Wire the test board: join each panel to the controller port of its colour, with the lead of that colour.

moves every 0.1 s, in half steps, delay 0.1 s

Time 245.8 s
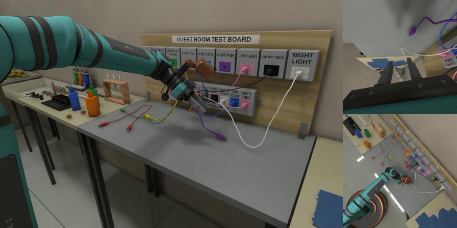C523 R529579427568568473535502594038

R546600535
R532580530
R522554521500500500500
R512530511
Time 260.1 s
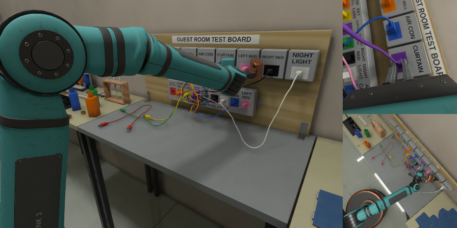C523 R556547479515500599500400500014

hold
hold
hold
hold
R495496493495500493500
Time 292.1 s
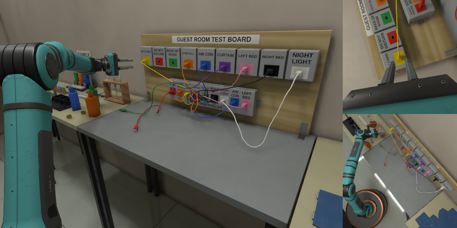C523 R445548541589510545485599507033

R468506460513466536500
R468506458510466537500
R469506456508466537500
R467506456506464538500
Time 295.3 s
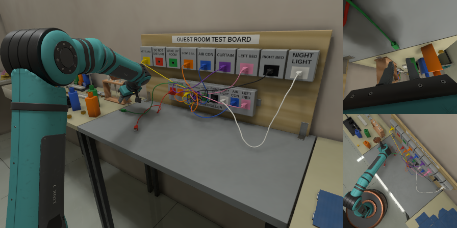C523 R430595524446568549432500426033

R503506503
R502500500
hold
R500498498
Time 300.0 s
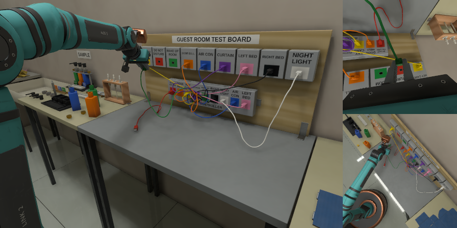C523 R469549509526564572406499535016

R612484529500552498500
R604494539498544498500
R589498540498532498500
R566500535498520498500
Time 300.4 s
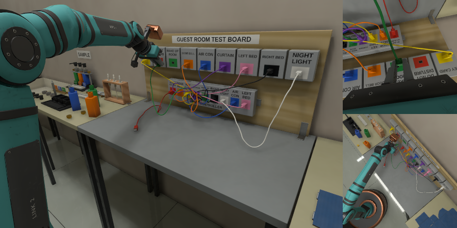C523 R489547515546564562420500560016

R544500524
R524498513
hold
R506496501
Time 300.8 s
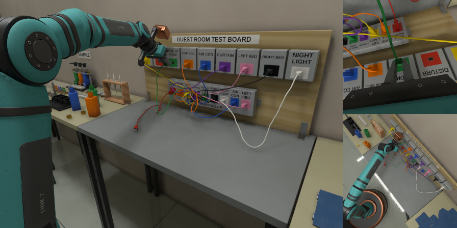C523 R494547518549564559423500563016

hold
hold
hold
hold
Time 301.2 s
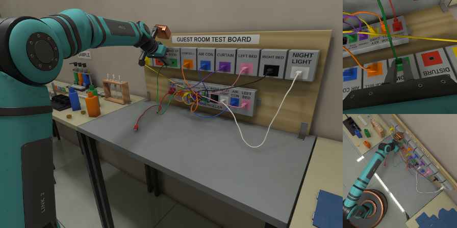C523 R495547519549564559423500563016

R500498498
R505498505502500500500
R510498512
R515498518
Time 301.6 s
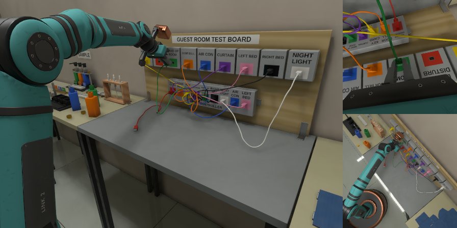C523 R495547520549564560423500564016

R517498518
R513498515502500498500
R510496510
hold
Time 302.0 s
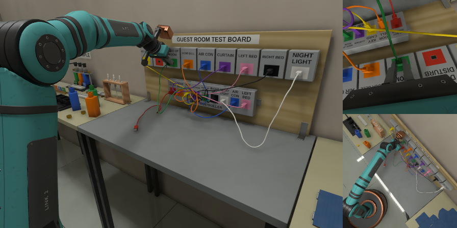C523 R498547523549563560423500564016

hold
hold
hold
R503496503
R507494508
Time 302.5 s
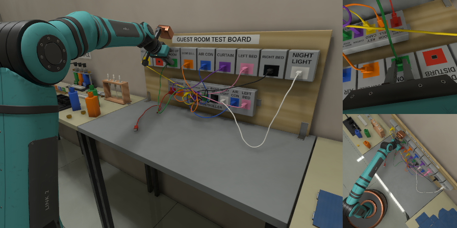C523 R498547523549563560423500563016

R512494511
R513494513
R513496513
R510496510
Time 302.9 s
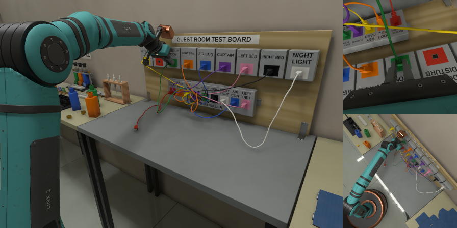C523 R499547524549564560423500563016

R508496508
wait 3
R504498501
R499498496
R497498495502500498500
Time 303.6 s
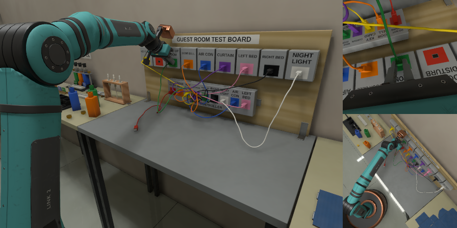C523 R499547524549564560423500563016

hold
hold
hold
R499498496500500500511
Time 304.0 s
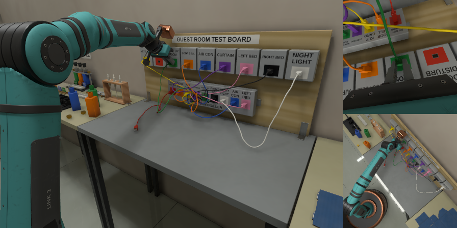C523 R499547524549563560423500563016

hold
R499496496
hold
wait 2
R487482483500502500500
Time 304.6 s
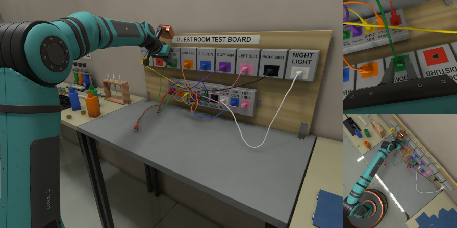C523 R499547524549563560423500563027

R476472468498504502500
R462468449498514502500
R455478435497524503500
R453488432497536503500
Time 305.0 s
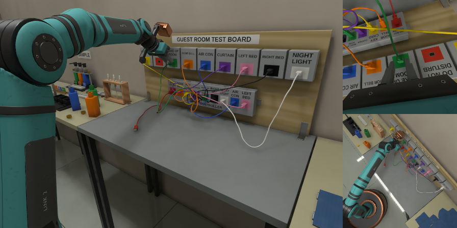C523 R495544519551564558425500566027

R455494433497544503500
R457494435497548503500
R457494435497550503517
R455494435497552503500
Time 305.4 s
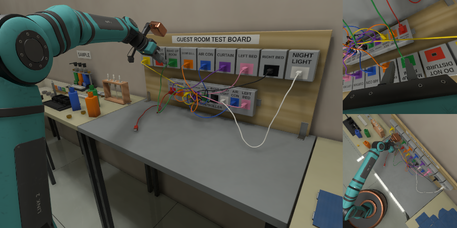C523 R487543508562566541446499584035

R453494436497552503500
R453496436497552503500
R451498436497552503500
R450500438497550503500
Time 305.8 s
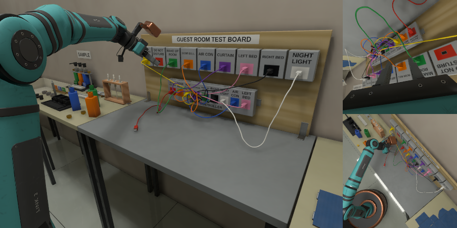C523 R481543499569568524468499595044

R448504439497550503500
R447510441497550503500
R445516443499552504500
R446522447499552504500
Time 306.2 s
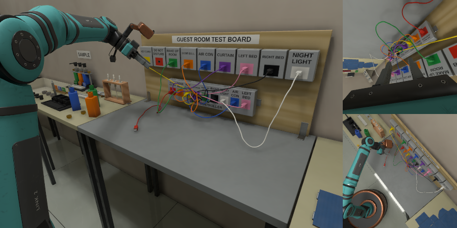C523 R471545488572569501499499600044

R445526451499552504500
R447534453499552504500
R448540458499552504500
R449546462499552504500
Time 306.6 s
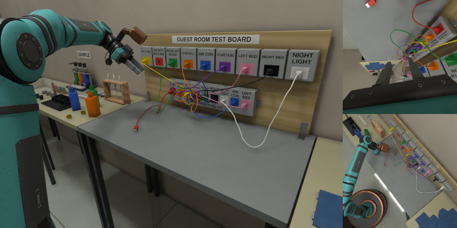C523 R463550481568571481528499596044

R454552467499550504500
R459558471499550504500
R465562474501552504500
R468564479501552504500
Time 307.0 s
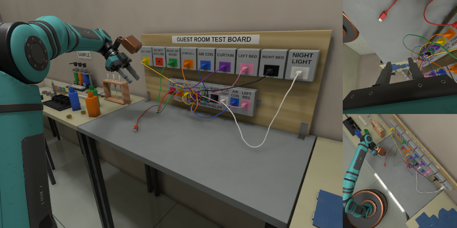C523 R457558477561572466550499587044

R473568482501552504500
R477570485500550502500
R481574485500548502500
R484590490498538500500
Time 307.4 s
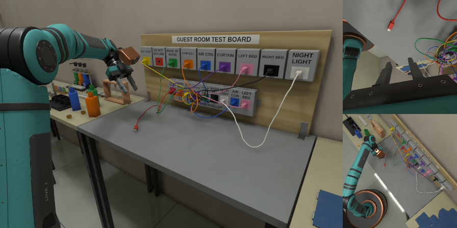C523 R452571474546573449575499566044

R487604493496528499500
R492614498493516496500
R496612499491508494500
R500588500491502494500
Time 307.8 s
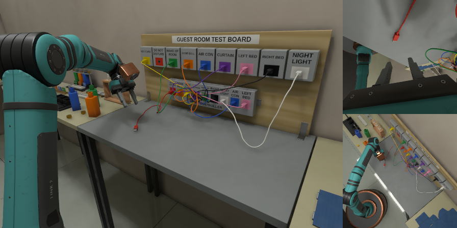C523 R451586474540571442582500557044

R502560500493500494500
R502532500
R500514498
R498506498498500500500
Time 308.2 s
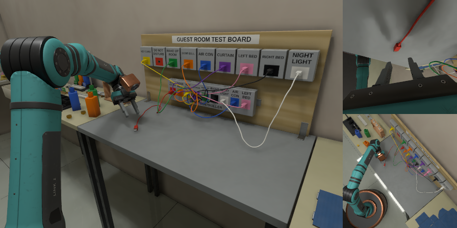C523 R451597474542567439583500556044

R498500498
hold
hold
hold
R506510489500502500496
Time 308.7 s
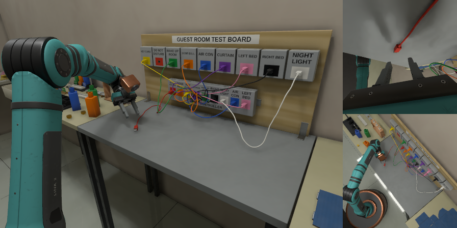C523 R451597474542567439583500556044

R511524480500506498500
R517542469498508498500
R520550465498510498500
R516550473498508500500
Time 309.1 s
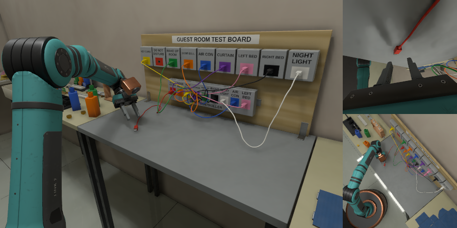C523 R452601472541566437584500554040

R511544480
R505532489
R501522494
R500512498
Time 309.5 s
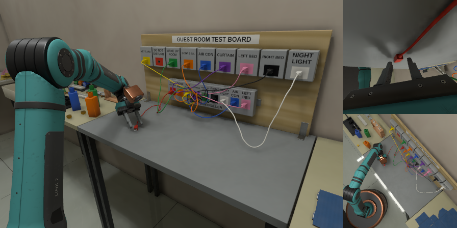C523 R454609468539566435586500552040

hold
hold
R498498498500500500460
hold
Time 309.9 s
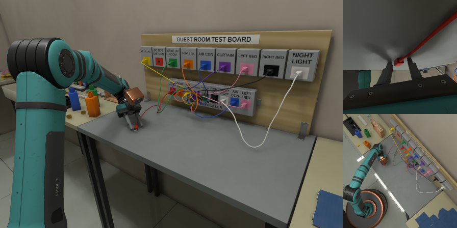C523 R455611468539566435586500551040

hold
hold
hold
hold
R500478500500494500500
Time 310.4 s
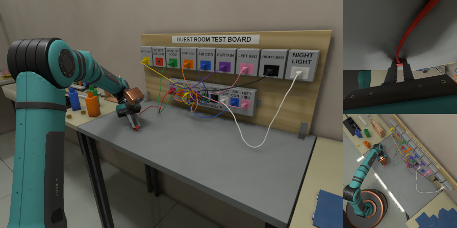C523 R454611468539566435586500551016

R502456502500486500500
R505430507502474500500
R506418510502462498500
R507414514500454498500
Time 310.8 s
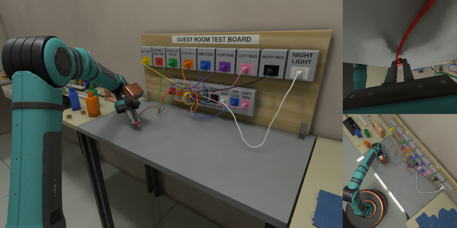C523 R455604469544566439581501559016

R507412516500450498500
R506412518500450500500
R506412520500450500500
R505412522500450500500
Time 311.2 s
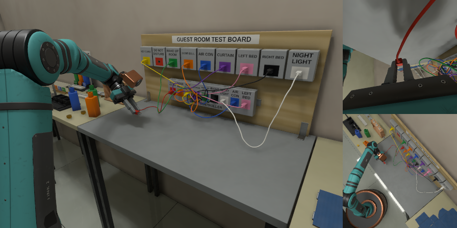C523 R456590472559566453562500578016

R505412526502450498500
R504414528502450498500
R503414531502450498500
R505416534500450500500
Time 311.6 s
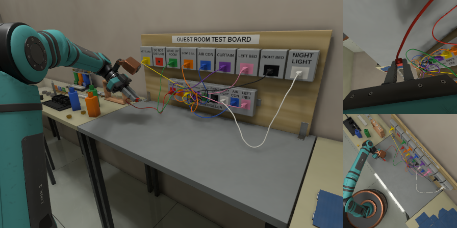C523 R457575477571566474535500594016

R504418538500450500500
R505420542502450500500
R504422548502450500500
R504426556502450498500
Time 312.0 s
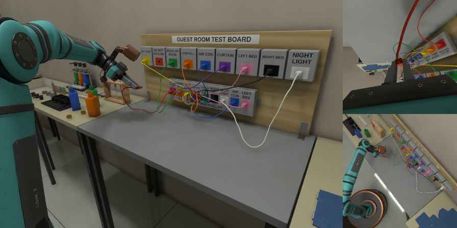C523 R458562484575566494508500600016

R507432563502450498500
R509442570502450498500
R515446573502450500500
R520456578502450500500
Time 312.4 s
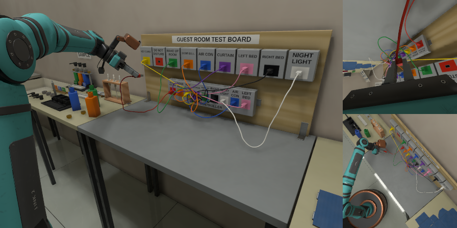C523 R459553494574566513483500599016

R526462579502450500500
R529472582502450500500
R531476581502450500500
R533484581502450500500
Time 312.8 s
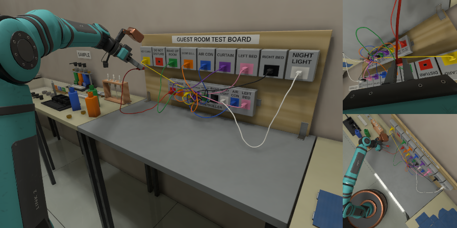C523 R463548507568566532457500590016

R535488582502450500500
R538492580502450500500
R538496578502452500500
R541500575502458500500
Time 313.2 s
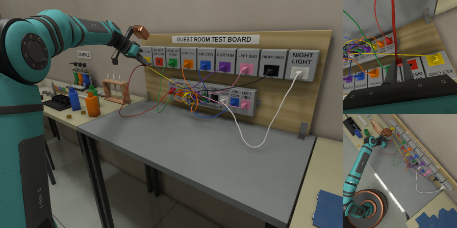C523 R469546521556567550433500575016

R540502568502468500500
R533502552
R525502536
R514498519
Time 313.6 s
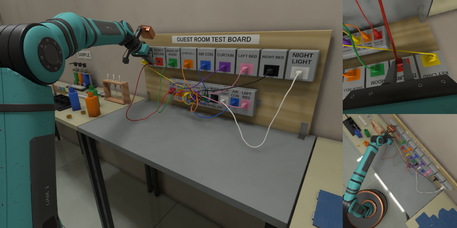C523 R475547532547566558422500562016

R507498508
R502498502
hold
hold
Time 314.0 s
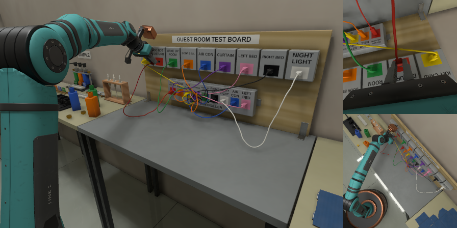C523 R476547534546566559422500562016

hold
hold
hold
hold
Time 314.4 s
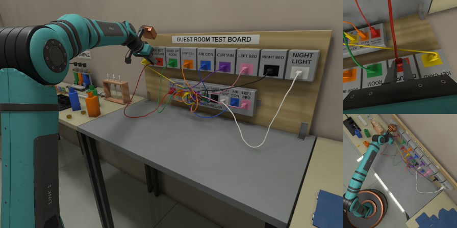C523 R476547534546566559422500562016

R505496505502500498500
R512496513
R517496518503500497500
R517496518
R513494513502502498500
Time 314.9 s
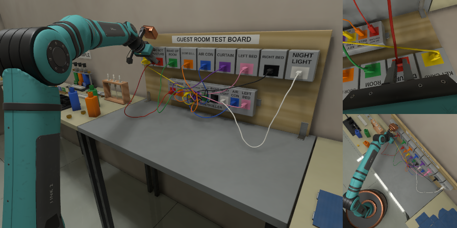C523 R478547536547565559422500562016

R508496508
hold
R504496501502500498500
hold
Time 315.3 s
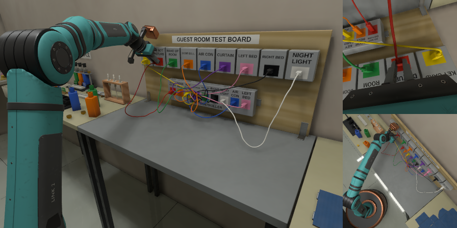C523 R479547538548565559422500563016

hold
hold
R505496503
R508494508
R512494513
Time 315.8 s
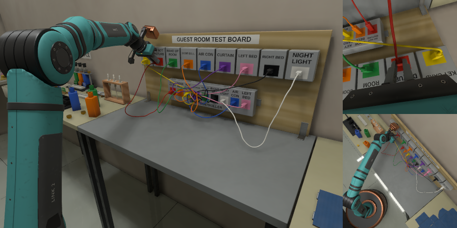C523 R479547538548565560422500562016

R513496513502500498500
R513496513
R512496511
hold
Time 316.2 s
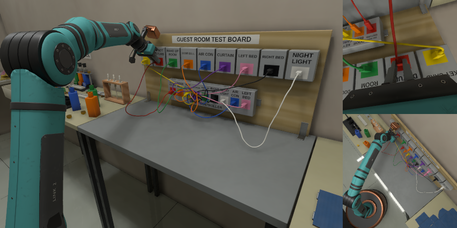C523 R480547539547565559422500563016

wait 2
R504496501
R499496496502500498500
R497496493
hold
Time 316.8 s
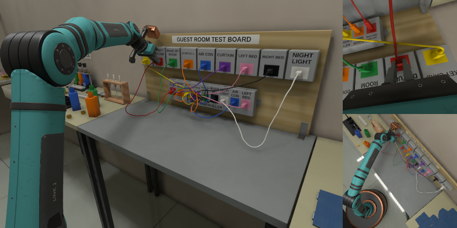C523 R480547539548565559422500563016

hold
hold
R499496494500500500511
hold
hold
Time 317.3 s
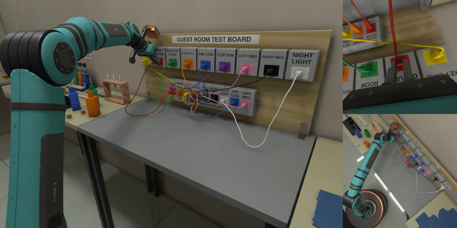C523 R480547539548565560422500563017

hold
hold
hold
R491484486500500500503
R478474471
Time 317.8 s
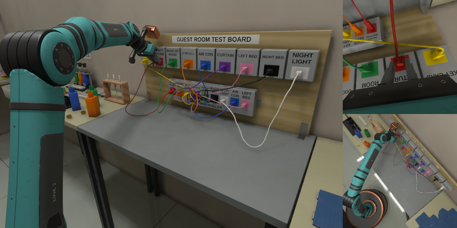C523 R480547539548565560422500563027

R458470448
R442474428
R431480413
R427480406
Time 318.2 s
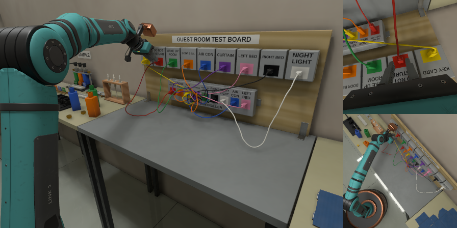C523 R474543531548565560422500563030

R427474406
R426466408
R431462413
R438464421
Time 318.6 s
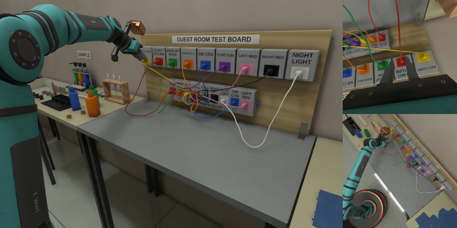C523 R463540518548564560422500563030

R452470438
R466478458
R481486475
R491492486
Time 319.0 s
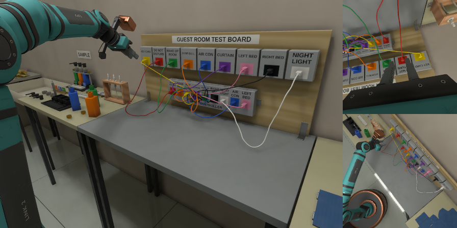C523 R455535507548564560422500563030

hold
hold
hold
R498496498
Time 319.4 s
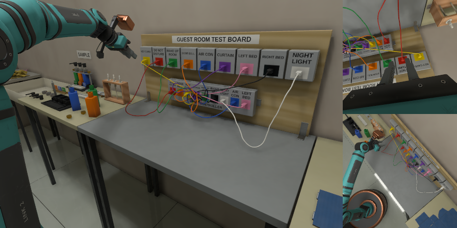C523 R454535506548565559422500563030

hold
hold
hold
hold
